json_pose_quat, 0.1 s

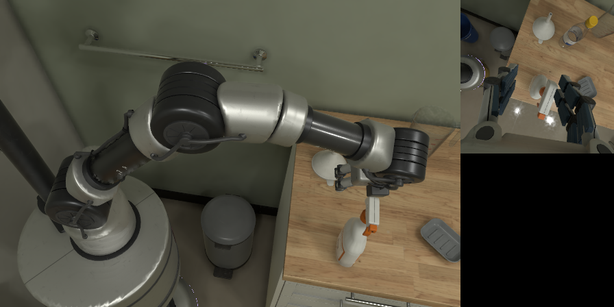R 498 -333 340, 31 24 -92, 72 -69 6, 72. Camera 0 -473 1069, 38 43 -82, 75 -66 0
{"arm": {"position": [0.498, -0.333, 0.340], "rotation": [0.049, -0.900, -0.388, -0.192], "gripper": 0.072}}

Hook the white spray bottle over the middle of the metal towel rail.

{"arm": {"position": [0.503, -0.347, 0.336], "rotation": [0.022, -0.923, -0.370, -0.108]}}
